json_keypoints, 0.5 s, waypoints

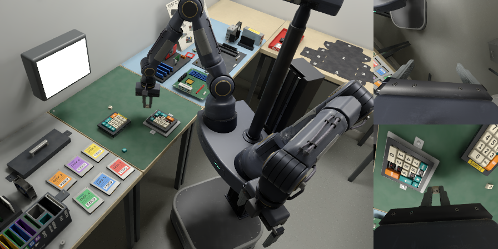R 324 -382 72, 0 0 -100, 91 -41 0, 17. L 327 412 357, 0 0 -100, 0 100 0, 110. Base. Camera 707 623 1054, -37 -60 -71, -90 42 11
{"right": {"points": [323.9, -382.4, 192.0, 307.4, -374.8, 71.9, 341.5, -390.0, 72.0]}, "left": {"points": [327.0, 412.1, 477.2, 326.7, 477.1, 357.2, 326.7, 347.1, 357.2]}, "base": [0.0, 0.0, 0.000]}

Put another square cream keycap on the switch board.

{"right": {"points": [279.8, -323.4, 184.6, 271.2, -309.8, 64.6, 288.7, -336.8, 64.6]}, "left": {"points": [326.7, 412.6, 477.2, 326.4, 477.4, 357.1, 326.4, 347.4, 357.2]}}
